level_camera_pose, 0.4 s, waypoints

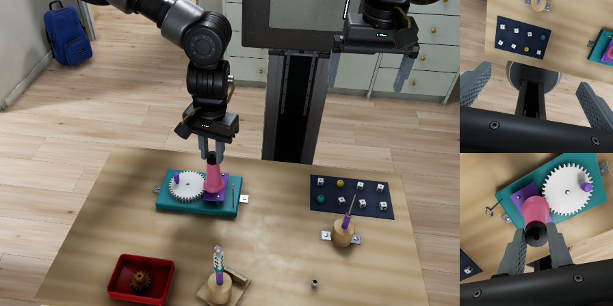R -43 627 640, 0 100 0, -92 0 39, 26. L 248 414 615, 0 100 0, -99 0 12, 110. Base. Camera 1554, 0 70 72, 100 0 0
R489657410500600500408500539026 L562604404500600500401500512110 B500500500

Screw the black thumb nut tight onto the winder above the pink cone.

R489657410500600500477500597022 L562603404 B499500500
